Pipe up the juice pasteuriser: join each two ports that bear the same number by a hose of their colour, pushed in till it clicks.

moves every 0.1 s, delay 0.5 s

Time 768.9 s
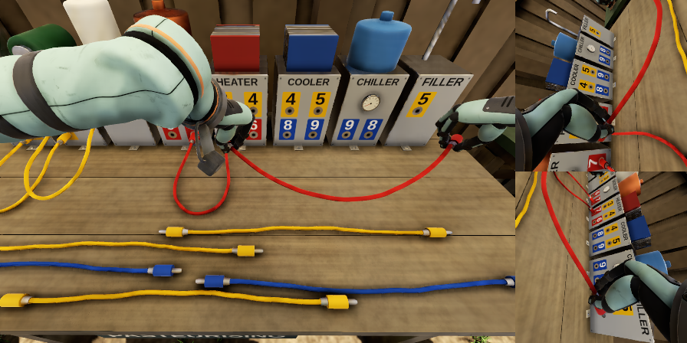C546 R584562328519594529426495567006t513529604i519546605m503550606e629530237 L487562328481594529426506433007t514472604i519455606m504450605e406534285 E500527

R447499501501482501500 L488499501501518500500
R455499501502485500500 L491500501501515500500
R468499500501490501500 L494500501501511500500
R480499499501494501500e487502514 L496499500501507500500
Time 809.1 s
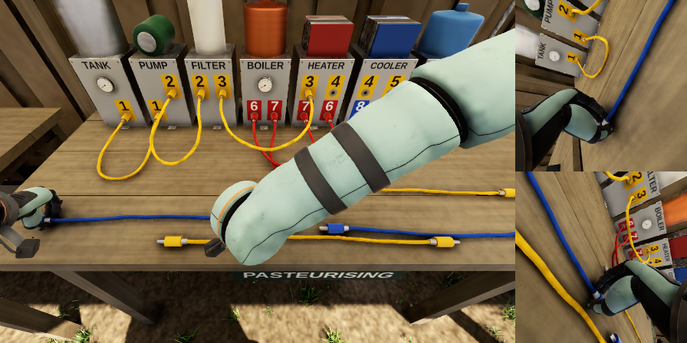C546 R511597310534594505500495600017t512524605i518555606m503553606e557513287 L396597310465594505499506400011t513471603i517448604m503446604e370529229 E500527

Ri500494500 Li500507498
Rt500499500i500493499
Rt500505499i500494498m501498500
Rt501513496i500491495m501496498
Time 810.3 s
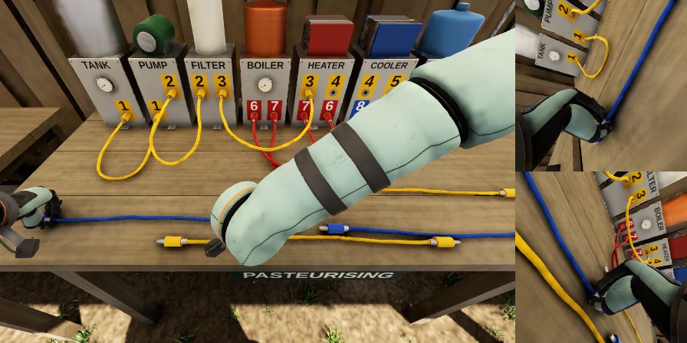C546 R511597310534594505500494600007t513528604i517546605m504550605e557513287 L396597310465594505500506400008t513469603i518450604m503447605e370528228 E500527

R501459498500494500500t501513496i499490496m500496498 L501459498500506500500t501492498i500504499m500505499
R501451498500488500500 L503451498500512500500
R503455499500481500500 L509454500500519500500t501489496i499506498
R506464503500474500500t501516495i499488495m500495498 L516463503500526500500t501487495i499508497m500506498
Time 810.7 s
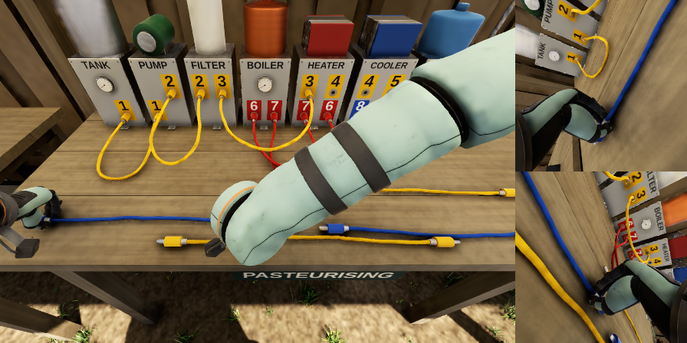C546 R511596310534594505500495600007t513528604i518545605m504550605e557512287 L396596310465594505499505400008t513469603i518450604m503447605e370528228 E500527

R512472508500471500500t501518494i499487495m500494498 L527471508500529500500t501485494i499509497m500507497
R516476511500471500500i499487494 L537475511500529500500
R519479512500471500500t501519493 L544478512500530500500
R520481513501471500500i498487494 L549481513500530500500m501507498
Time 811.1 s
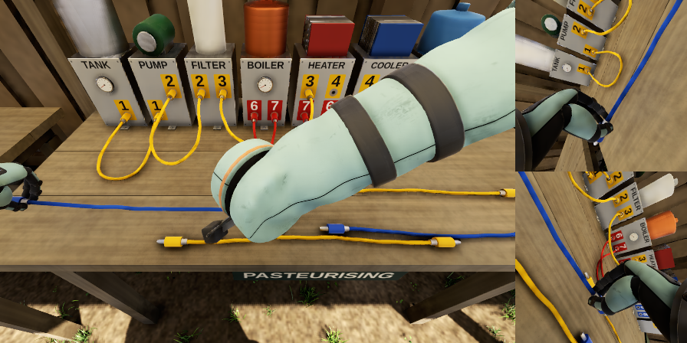C546 R511579310533594510486495599007t513527604i518545606m504550605e564504282 L397579310467594510486505401008t514469603i518450604m503447605e371523221 E500527

R518484514501472500500 L554485514501528500500
R516488515501472499500 L557488514501527500500e506514551
R514492515501473499500 L558492514501526500500
R512494514501475500500 L559494514502525500500
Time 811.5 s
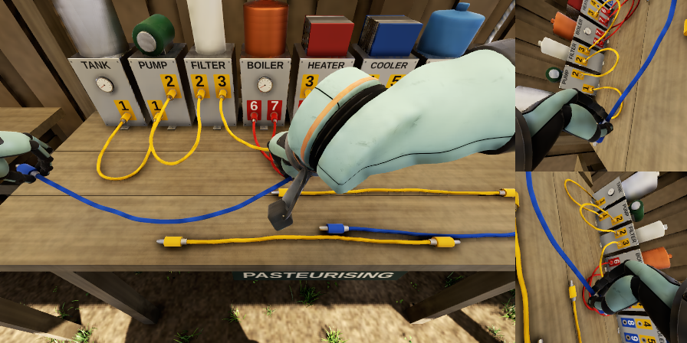C546 R515566314526594523445495584007t513528604i519545605m504550605e587508277 L410566314474594523445505416007t514469603i517450604m503448605e371523221 E500527

R510495514502476500500 L559496514502524500500
R509497513502477500500 L558497513501523499500
R508499512502480500500 L552499511502520499500
R506499510502483500500 L544500510502516499500
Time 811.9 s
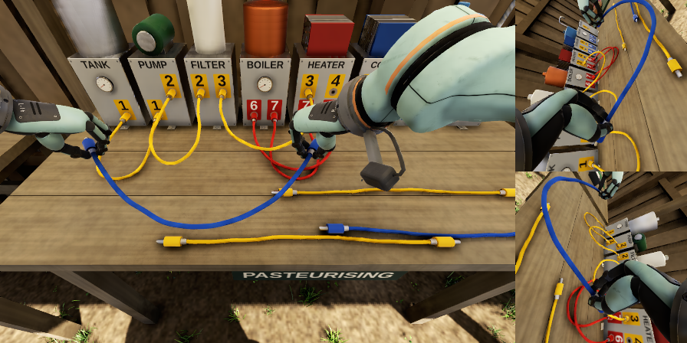C546 R522560321514594532415494553006t513528604i522543605m504550605e605517271 L435560321486594532415505447007t514469603i517451604m503448605e372528239 E500527

R503499506502487500500 L532499507501512499500
R501499504502492500500 L521499503501508500500
R500499501501496500500 L510499500
hold
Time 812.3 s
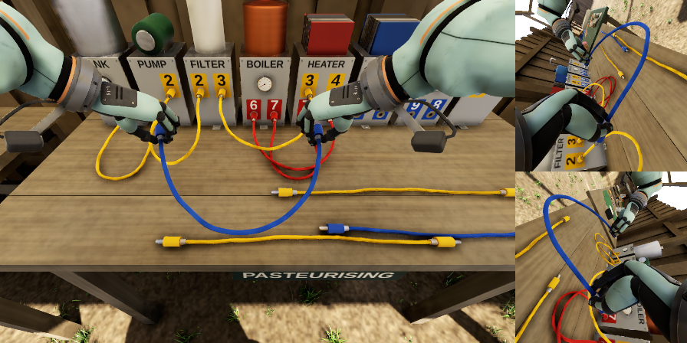C546 R527559328500593537402493517006t512528604i522543605m504550605e610525269 L464559328500593537401506485007t514469603i517451604m503448605e384535267 E500527

L499498499500500499500
hold
hold
L500499499
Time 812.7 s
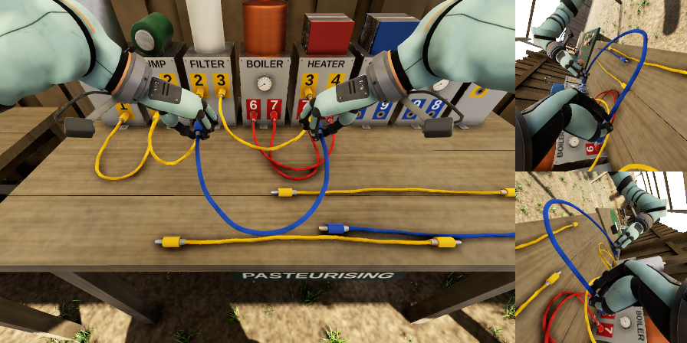C546 R527559330494592539400492503006t512528604i522543605m504550605e610528270 L474560330505592538400506498007t514469603i517451604m503448605e391537274 E500527

hold
L499499498
hold
hold
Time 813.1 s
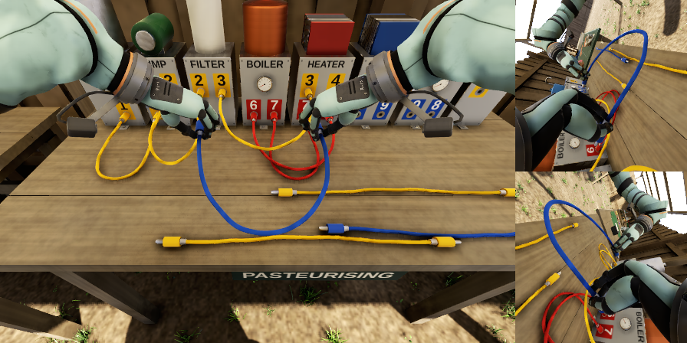C546 R527559331494592539400493502006t512528604i522543605m504550605e610529271 L474559331505592538400507498007t514469603i517451604m503448605e391538275 E500527

R500499498
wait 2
B500498500
B502492500
B504483500
R503499500 B507473500
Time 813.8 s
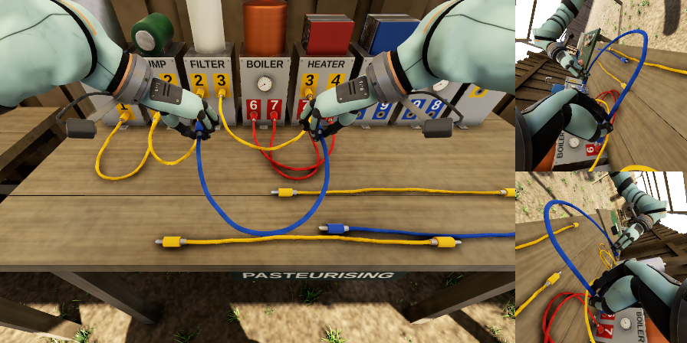C546 R527559330494592539400493503006t512528604i522543605m504550605e610529270 L474560330505592538400507498007t514469603i517451604m503448605e391538275 E500527

B509464500
B510457500
B512451500
B514446500
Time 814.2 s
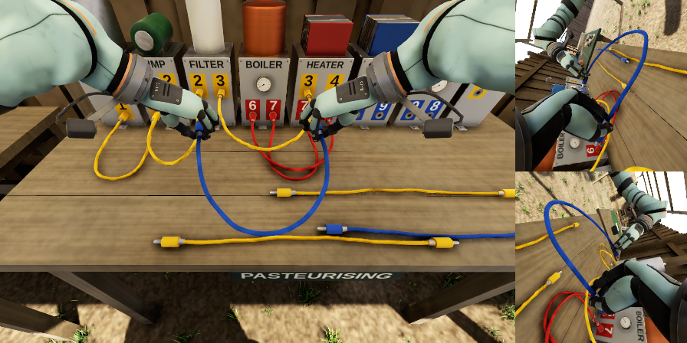C546 R528559330495592539400493503006t512528604i522543605m504550605e611529271 L474560331506592538400507498007t514469603i517451604m503448605e391538275 E500527

B515441500
B515437500
B516435501
R502498498500500500500 B516435501
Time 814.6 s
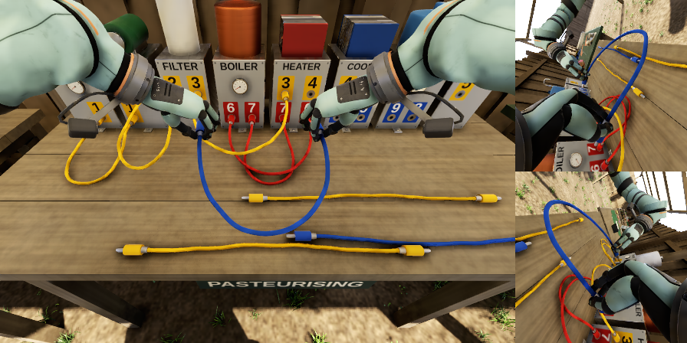C546 R527559330494592539400493503006t512528604i522543605m504550605e611529271 L474560331505592538400507498007t514469603i517451604m503448605e391538275 E500527

B516436500
B515438500
B514441500
B514445500
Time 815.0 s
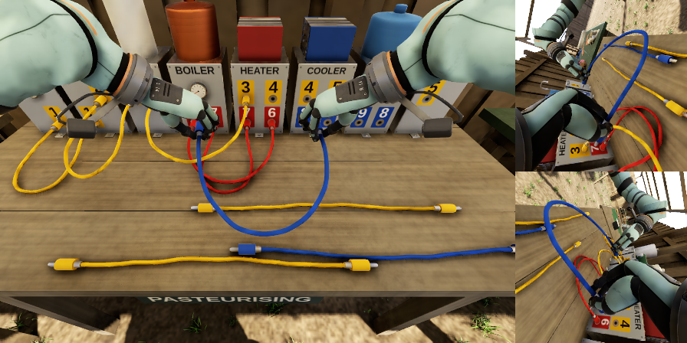C546 R527559330494592539400493503006t512528604i522543605m504550605e607529270 L474560330505592538400507498007t514469603i517451604m503448605e388538274 E500527

B512451500
B510458500
B508466500
R497498498 B507474500
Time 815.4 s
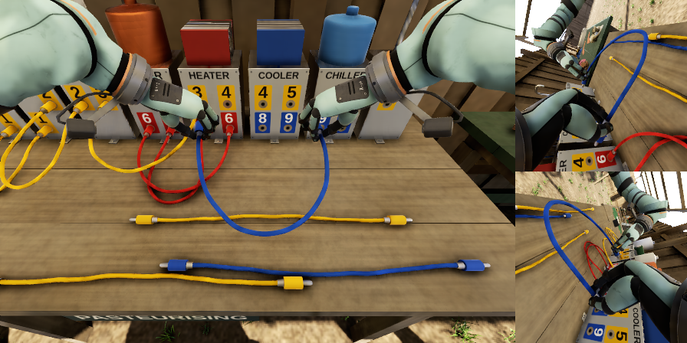C546 R527559330494592539400493503006t512528604i522543605m504550605e606528270 L474560330505592538400507498007t514469603i517451604m503448605e387538274 E500527

B505483500
B502492500
hold
hold
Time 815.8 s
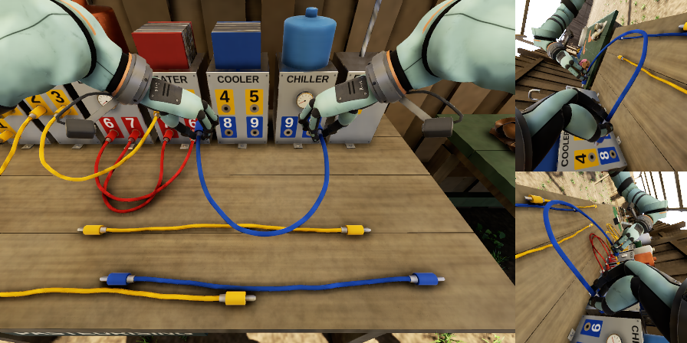C546 R527559330494592539400493503006t512528604i522543605m504550605e607528270 L473560330505592538400506498007t514469603i517451604m503448605e388538274 E500527

hold
hold
R502507504500501500500 L501507505500501500500
R501516509 L500516510500502500500
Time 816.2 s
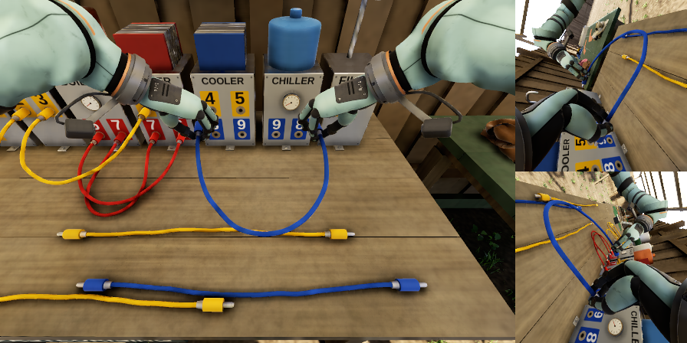C546 R527559330494592539400493503006t512528604i522543605m504550605e609528270 L473560330505592538400506498007t514469603i517451604m503448605e390538274 E500527

R500525516499502500500 L499525515499504500500
R499532520499503500500 L498531520499505500500
R500536524500503500500 L499535524500505500500
R501536526500503500500 L499536526500504500500
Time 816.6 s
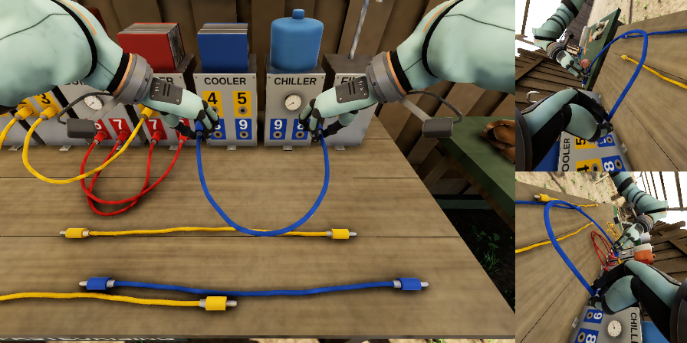C546 R527560331495592539400493503006t512528604i522543605m504550605e610529271 L474560331505592538400507498007t514469603i517451604m503448605e391538275 E500527

R501532525499503500500 L499532525500504500500
R500526523500503500500e486516513 L499526523500503500500
R500517518e488512510 L500517518
R500508512e490510508 L500509512500501501500
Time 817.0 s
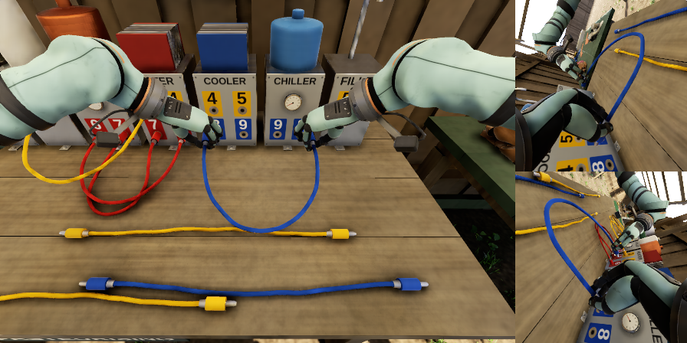C546 R527573339496593537400493506006t512528604i522543605m504550605e608534274 L473573339508593536400507504007t514469603i517451604m503448605e393545278 E500527

R500502505e493506505 L500502505
R500499501e496503503
hold
L500498499
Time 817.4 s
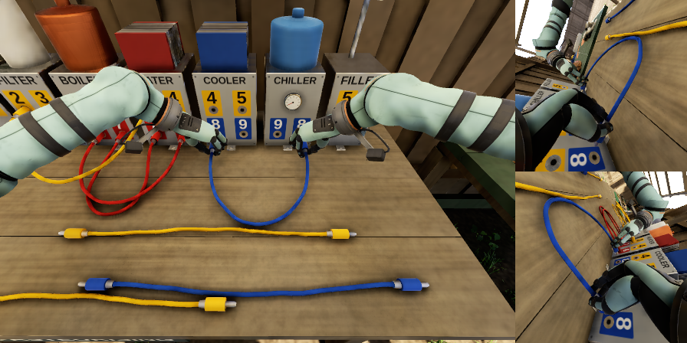C546 R528587350497593536401493510006t512528604i522543605m504550605e603542280 L473587350510593535401507510007t514469603i517451604m503448605e400555282 E500527

hold
hold
hold
L500497499
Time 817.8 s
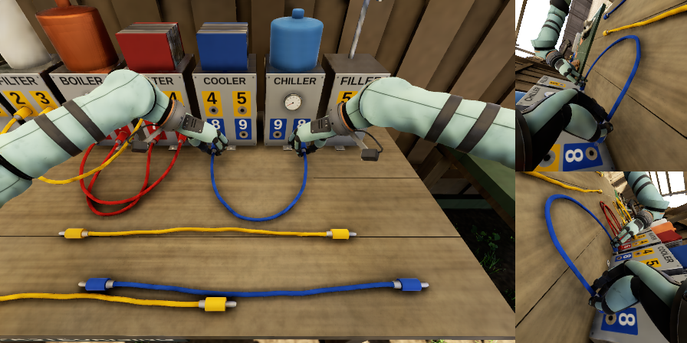C546 R528588353497593537401493510006t512528604i522543605m504550605e601545281 L473588353510593535401506511007t514469603i517451604m503448605e403557284 E500527

hold
hold
hold
R500497503 L500498503
R499496508 L499498508
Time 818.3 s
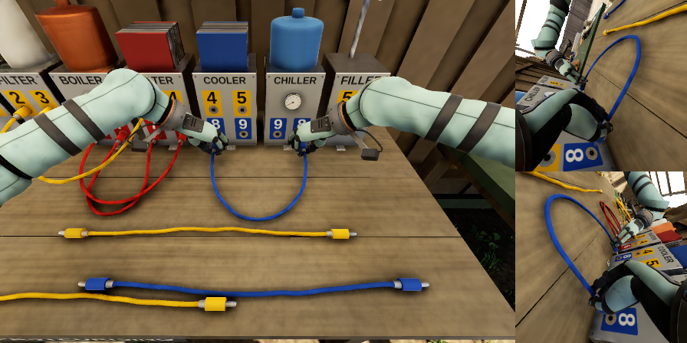C546 R528588352497593537401493510006t512528604i522543605m504550605e601544281 L473588353510593535401506510007t514469603i517451604m503448605e403557284 E500527

R499497508 L499498508
R500498507500500500500 L500498507
R500498505 L500498505
R500499505 L500498505
R500500506 L500498506501499500500
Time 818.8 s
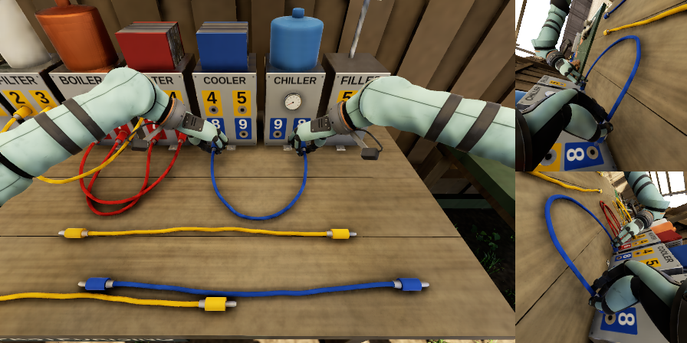C546 R528588353498593537401493510006t512528604i522543605m504550605e600545282 L473588354510593535401506510007t514469603i517451604m503448605e404556285 E500527

R500500506 L500499505502499500500
L500500504
hold
hold
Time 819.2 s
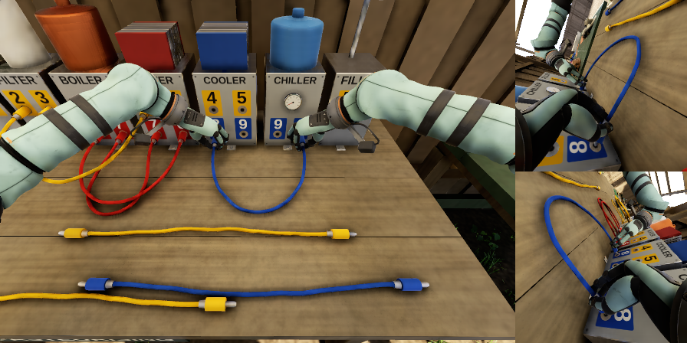C546 R528588357497593537401493510006t512528604i522543605m504550605e598545283 L473588357510593534401506510007t514469603i517451604m503448605e407557286 E500527

hold
R500499501
R500499502t503526489i494485493m500491496 L498499503t500478490i499514494m500509496
R501499505t504528487i494483492m500490496 L497500506t500476488i499516493m500510495
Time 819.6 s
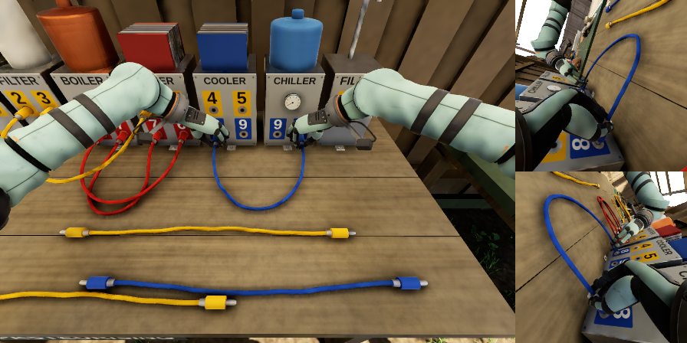C546 R528588360497593537401493510006t512528604i522543605m504550605e596547286 L473588360510593536401506510007t515469603i517450604m504448605e409557288 E500527

R501500507t504529487i494482491 L497501508
R501501509i496480490m500489496 L497501509t501476488
R502501511500501500500m501489495 L497501511m501511496
R503502513 L497503513
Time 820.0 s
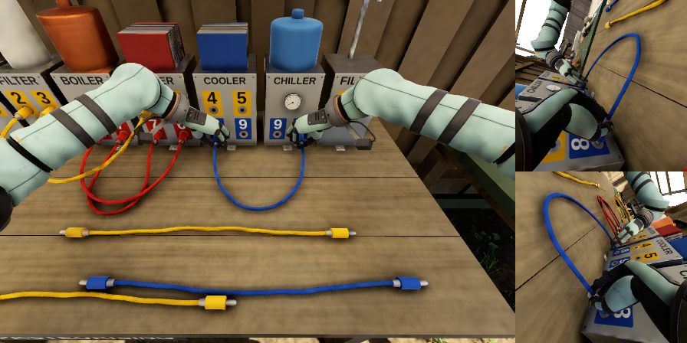C546 R528588360497593537401493510006t512528604i522543605m504550605e596547286 L473588360510593536401506510007t516469603i517450604m504448605e409557288 E500527

R503504513 L496504514
R503503513 L495503514
R503503514 L496504514
R503504512
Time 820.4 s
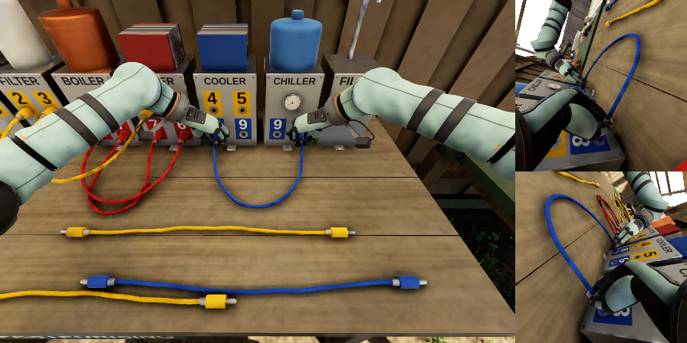C545 R528588362497593537401493510006t513529604i519545606m503550605e594548288 L473588363510593536401506511006t516467603i516450604m503448605e411558290 E500527

hold
hold
R502502505 L498502505t497479490
R501500499t499525489i497481491m499490496 L499501499t497481491i500516494m500511496
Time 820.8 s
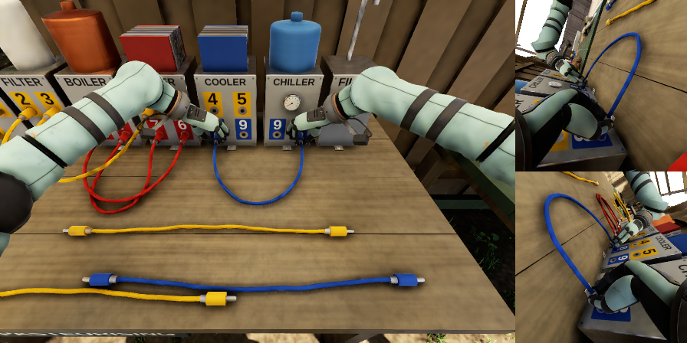C545 R528589366497593537401493510007t516528604i519545606m505550605e591550290 L473589366510593536401507511006t519466603i516449605m504447605e414558293 E500527

R500499497t499524490i497482492 L500499497t497483492i501514495m500510496e491496496
R500498496t500523491m499490497 L500498496t498484493i501513495
R500498496t500522491i498483492m500491497 L500498496t498484493
Ri498483493 Li500512496m500509497
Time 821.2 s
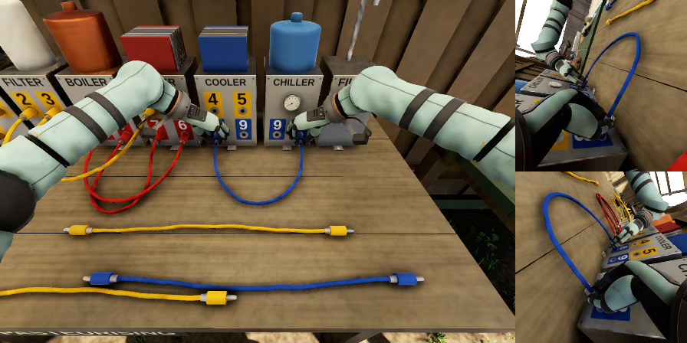C545 R528589366497593537401493510007t517529604i519545606m505550605e591550291 L473589366510593536401506511006t519466603i516449605m504447606e415558293 E500527

Rt501521492 Lt498484494
Ri497484493 Lt498485494
L500497498 B500500500
hold
